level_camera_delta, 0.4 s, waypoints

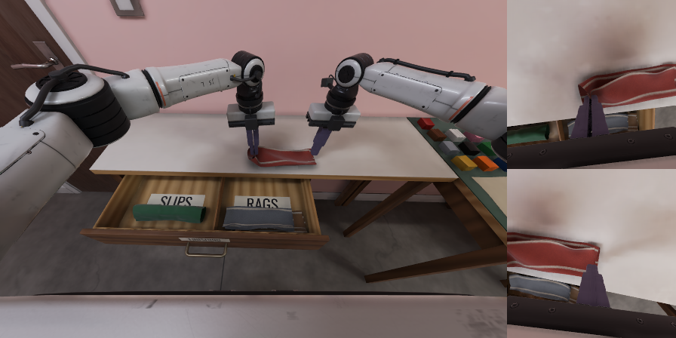R 213 424 411, -6 100 0, 100 6 2, 0. L 2 420 410, 6 100 0, 100 -6 2, 3. Base. Head 0 52. Camera 1274, 0 79 61, 100 0 0

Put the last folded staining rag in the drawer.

R499509504500500500535 L500503501500500500502
